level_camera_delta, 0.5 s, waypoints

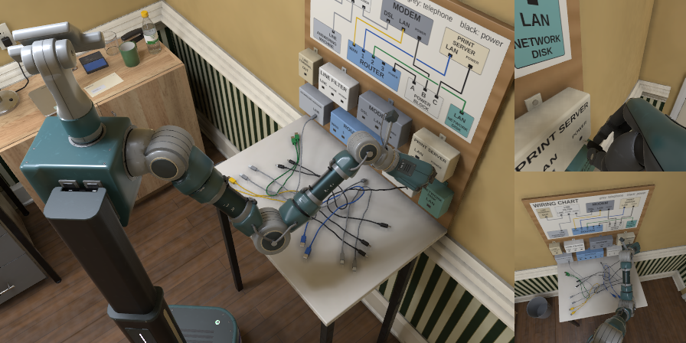R 379 989 798, 50 79 35, 72 -16 -67, 1, tips 17 35 124, 16 56 126, 6 45 63, -11 43 56, -22 42 51. Base. Camera 1248, -6 76 65, 100 8 0

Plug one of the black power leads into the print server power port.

R503500500500500500499t500510497i501490497m500500500r500500500l501499500 B500500500
